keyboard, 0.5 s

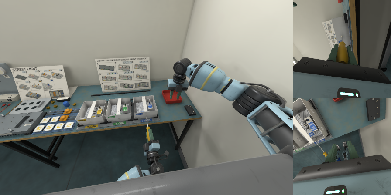R 181 424 476, -1 100 -1, 100 1 -2, 33. L 15 595 321, -13 0 99, -41 91 -5, 25. Base. Head -8 42. Camera 639, 0 67 74, 100 0 0

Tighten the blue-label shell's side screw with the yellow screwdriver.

L> w1 k5 j37 x25
